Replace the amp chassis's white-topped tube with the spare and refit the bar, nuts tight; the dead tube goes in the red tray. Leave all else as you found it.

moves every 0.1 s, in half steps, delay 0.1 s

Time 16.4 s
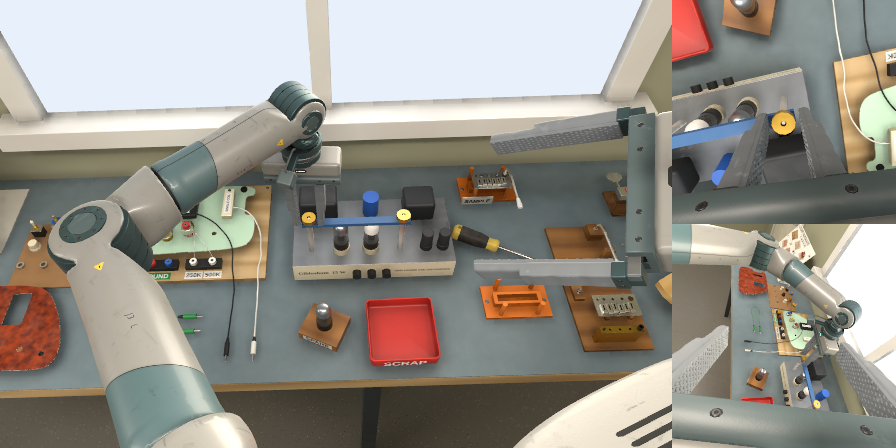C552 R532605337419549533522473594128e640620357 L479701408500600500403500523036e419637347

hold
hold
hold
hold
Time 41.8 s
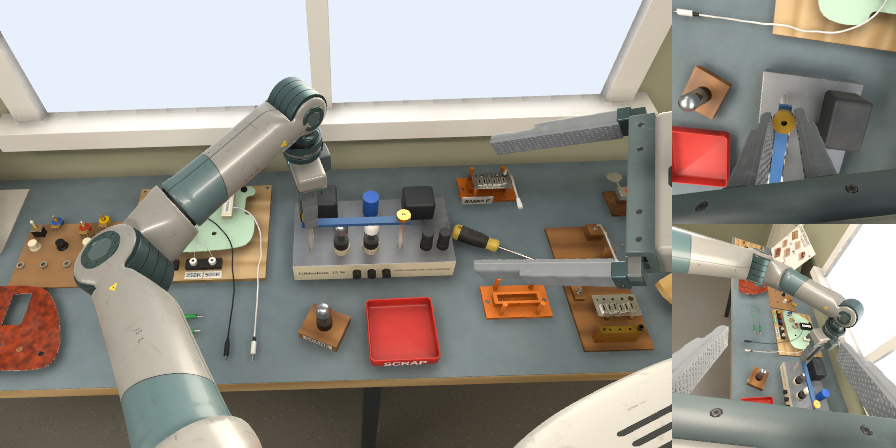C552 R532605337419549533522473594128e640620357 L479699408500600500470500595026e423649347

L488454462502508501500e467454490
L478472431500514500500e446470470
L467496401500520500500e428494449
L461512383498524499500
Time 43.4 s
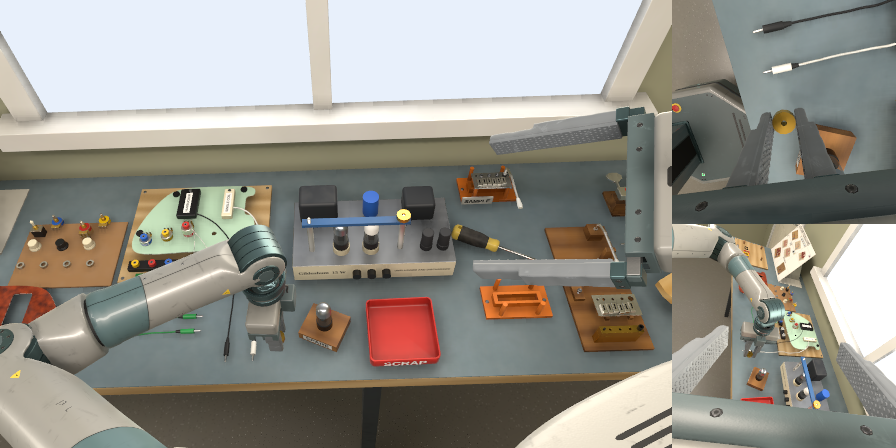C552 R532605337419549533522473594128e640620357 L464726358500600500504500600026e392657314

L502556496
L501552498
L501536498
L501518498
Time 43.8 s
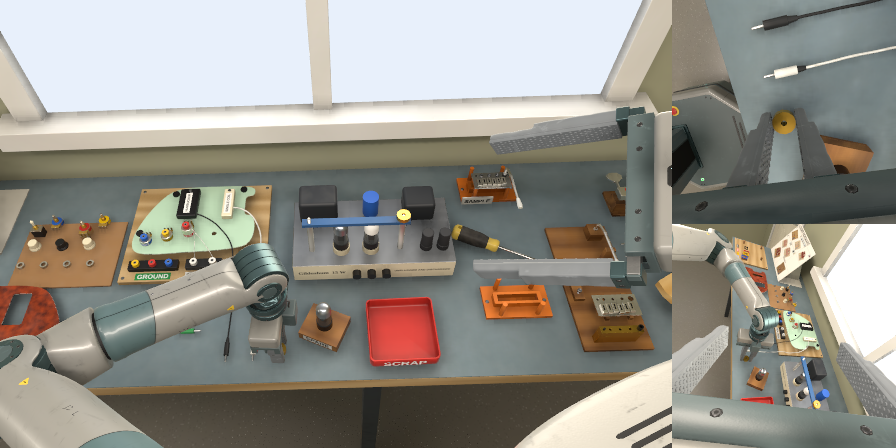C552 R532605337419549533522473594128e640620357 L464737357500600500504500600026e393663312

hold
hold
hold
R498524519486506496493 L503498499500500500518
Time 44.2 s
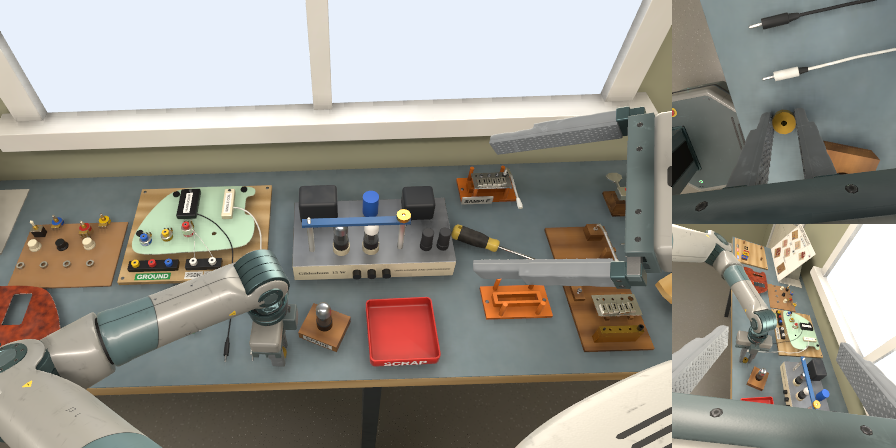C552 R532605337419549533522473594128e640620357 L464739357500600500504500600026e393663311

R496550544472514490484
R491580570456524485500
R489596587449530482490 L501492498
R488604593448536480500 L501466498500502500500
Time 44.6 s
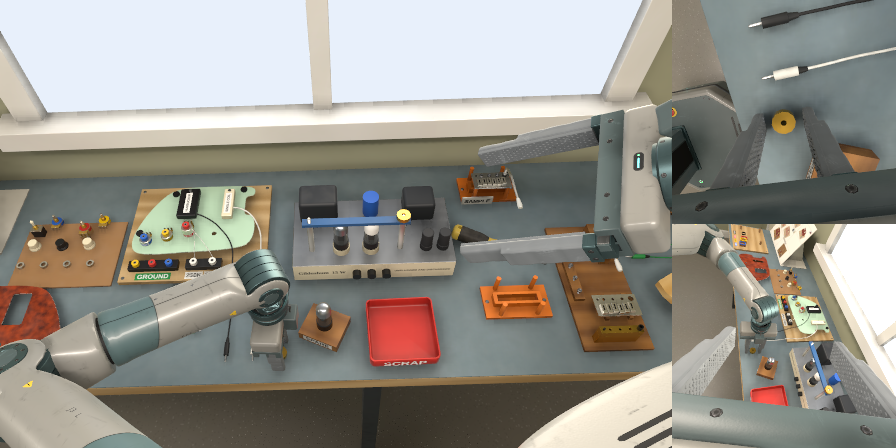C552 R531613345425559531529487595102e639624357 L464739357500600500504500600044e393663312

R490606594449538478491 L501432498501508498500
R492606594449542476500 L503396499501528494500
R492606594452544475490 L503374499503552488500
R492606594455546474500 L503370508505578483500
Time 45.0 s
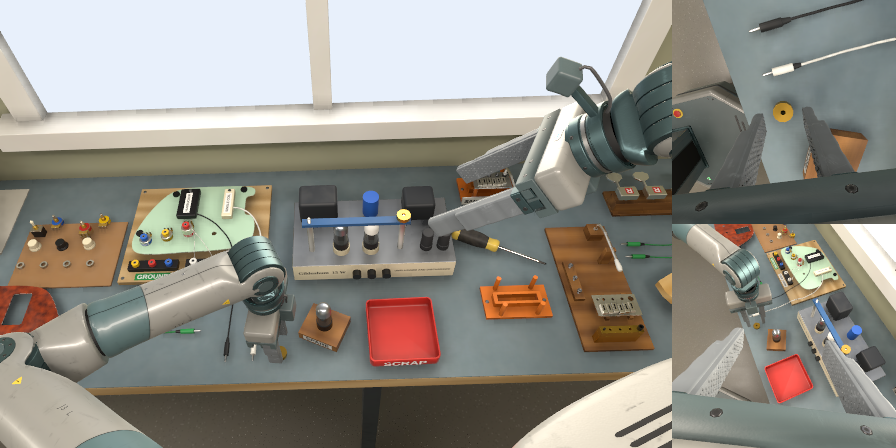C552 R528633363442578524551513585083e633632359 L464725358503600500517499599044e391657312

R492606594457548475491 L501376518507598479497
R492602593461548474500e455504513 L497396531512608477500
R493598591464548473490e459486513 L494416539517612477500
R494594589468548473500 L493436547522614475500
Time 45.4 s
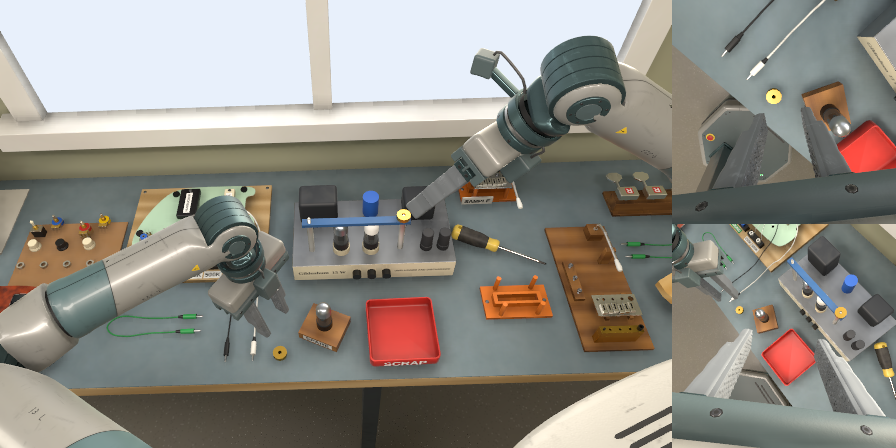C552 R526651379460590516574522564064e626634361 L464707362516599501567489573041e387648309

R495590587471550472491 L492446549526614474500
R493592586473550471500e430484515 L490454552531612474500
R493590586476550470500e421470516 L489458554535612476500
R495588587479550469490 L489462554539610476500
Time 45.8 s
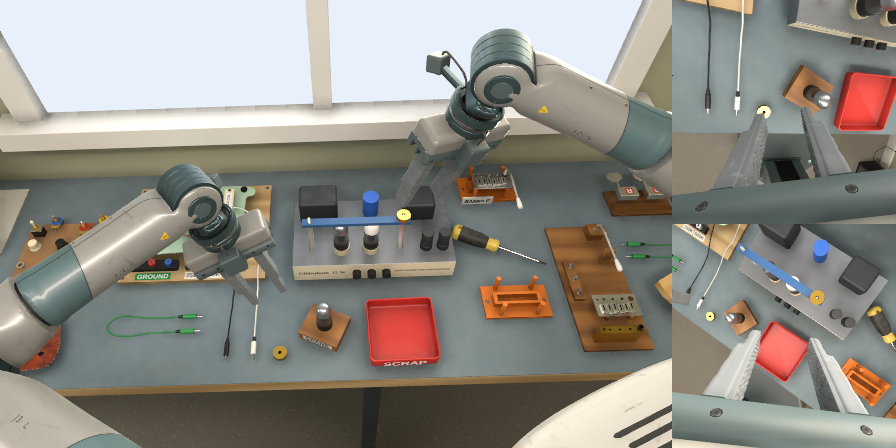C552 R525667393479597508591517537055e615631364 L462699371531595501594469515041e385645307

R496586585483550469500 L489464554543608475500
R496584579487546470500 L489464554548606475500
R497578557493536477500 L489464556552604475500
R499570537496524485500 L489462556556604476497
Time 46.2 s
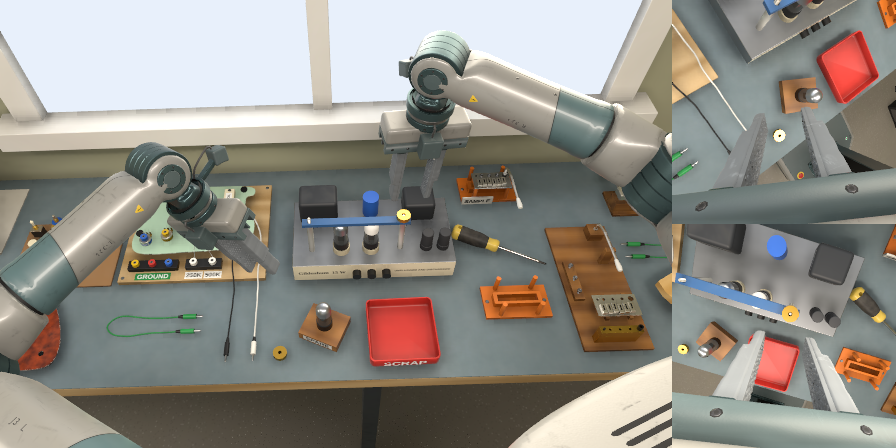C552 R524681407497600500599503511045e599630365 L460693380545589501578461451041e385646308

R502546516 L491462557561602476497
L491460557565602476500
R502504501 L491462557569598476500
L488464552569590477500
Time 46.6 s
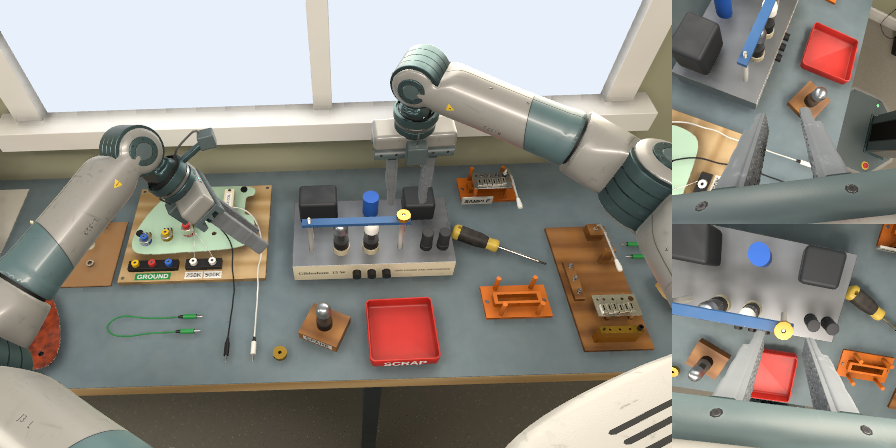C552 R524687409500600500600500506045e596632365 L458687390558581501531479407038e388649311

L491474535551564483500
L496484518530536491500
hold
hold
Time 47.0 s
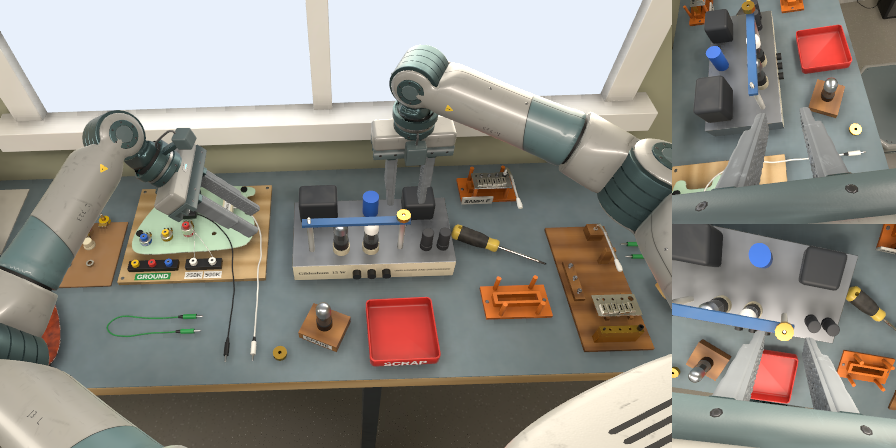C552 R523687409500600500600500506045e596632365 L456684395565576501502500400038e390650314

hold
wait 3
R504496495
hold
hold
